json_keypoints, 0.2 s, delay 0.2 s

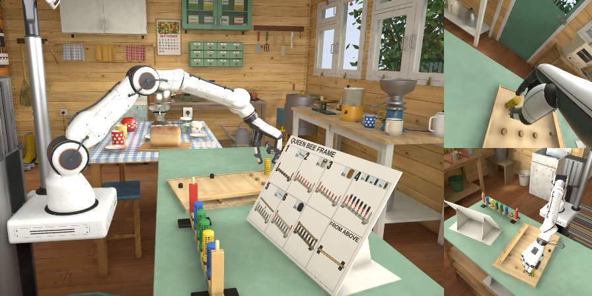R 820 251 75, 0 0 -100, 100 -7 0, 21, tips 21 37 177, 22 97 178, 9 61 105, -14 57 94, -30 55 84. Base. Camera 386 -1229 486, 15 96 -23, 99 -15 1
{"arm": {"points": [820.2, 251.1, 194.9, 799.8, 252.5, 74.9, 840.6, 249.6, 74.9], "thumb": [21.4, 36.7, 176.7], "index": [21.6, 96.6, 177.8], "middle": [9.2, 61.3, 105.2], "ring": [-14.0, 56.8, 93.9], "little": [-30.2, 55.4, 84.5]}, "base": [0.0, 0.0, 0.000]}

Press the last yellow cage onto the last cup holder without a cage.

{"arm": {"points": [820.7, 250.8, 195.1, 804.2, 252.1, 75.1, 837.2, 249.5, 75.1], "thumb": [21.4, 42.7, 176.7], "index": [21.6, 92.6, 177.8], "middle": [9.2, 61.4, 105.4], "ring": [-14.1, 56.9, 93.8], "little": [-29.9, 55.4, 84.3]}, "base": [0.1, 0.2, 0.000]}
